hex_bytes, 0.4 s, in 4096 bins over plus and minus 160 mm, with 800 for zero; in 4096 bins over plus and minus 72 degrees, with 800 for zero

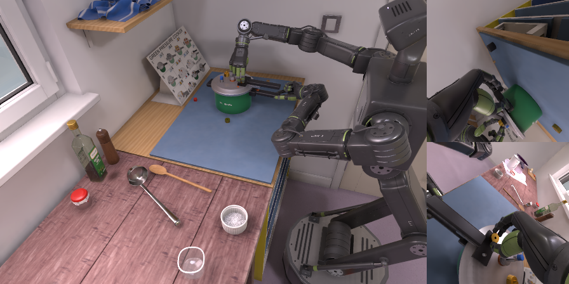R 85 690 1200, -1 100 1, -30 1 -95, 19, tips 15 29 124, 24 64 125, 6 63 125, -10 40 66, -21 39 59. L 247 762 1142, -89 30 34, -42 -27 -87, 23, tips 15 -27 124, 24 -64 125, 6 -67 125, -10 -43 56, -22 -42 51. Base. Camera 877, -5 67 74, 100 7 0

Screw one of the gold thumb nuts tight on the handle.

8047FA80080B812C25FD482692E78C7EA77A7D17F47667BF8008007DB8078017E68007FC7FF800800800EAF800800800800800800800800800800800800800800800800800800
